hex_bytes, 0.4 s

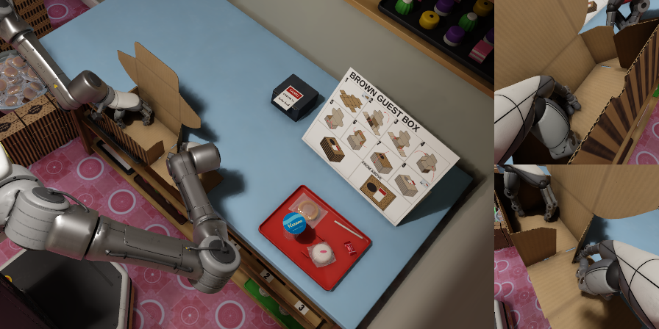R -93 1388 790, -33 93 -13, 9 17 98, 0, tips 27 86 101, 31 118 131, 6 43 71, -11 41 64. L -263 1395 958, 4 100 -4, -94 2 -34, 55, tips 13 -15 134, 25 -86 135, 7 -86 136, -11 -86 131. Base. Camera 2213, 7 86 50, 100 -8 0

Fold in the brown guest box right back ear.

9278408D25E86B77EAFFF8008008008047F18078008008008008008008008008008008008007F0800800800800800800800800800800800800800800800
